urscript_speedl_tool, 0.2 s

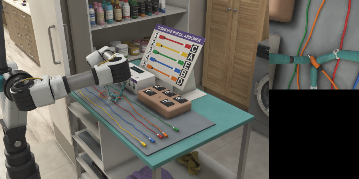R -119 838 1562, 40 91 10, -88 42 -23, 14, tips 0 -16 167, 12 5 167, -10 5 167. Base. Camera 832, -2 44 90, 100 4 0

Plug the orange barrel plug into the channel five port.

speedl(in_tool([0.000, 0.000, 0.000, 0.00, 0.00, 0.00]), a=5)
rq_move(255)
set_thumb([0.000, 0.005, -0.005])
set_index([-0.007, -0.002, -0.005])
set_middle([0.008, -0.003, -0.006])
set_base([0.000, 0.000, 0.00])
